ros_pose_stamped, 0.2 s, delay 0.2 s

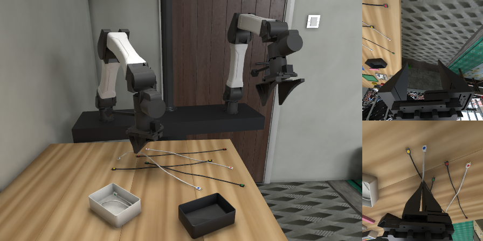R 422 -168 867, 3 2 -100, -81 58 -1, 1. L 398 320 1001, 37 2 -93, -23 97 -7, 75. Camera 1192 -143 1249, -93 16 -34, 17 99 0
right_pose: {position: {x: 0.4221, y: -0.1680, z: 0.8669}, orientation: {x: -0.457, y: 0.889, z: 0.001, w: 0.018}}
right_gripper: {position: 0.0013}
left_pose: {position: {x: 0.3981, y: 0.3197, z: 1.0015}, orientation: {x: -0.123, y: 0.974, z: -0.015, w: 0.188}}
left_gripper: {position: 0.0750}

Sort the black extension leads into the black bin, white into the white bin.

right_pose: {position: {x: 0.4509, y: -0.1658, z: 0.9533}, orientation: {x: -0.494, y: 0.866, z: -0.003, w: 0.079}}
right_gripper: {position: 0.0000}
left_pose: {position: {x: 0.3981, y: 0.3195, z: 1.0014}, orientation: {x: -0.123, y: 0.975, z: -0.015, w: 0.187}}
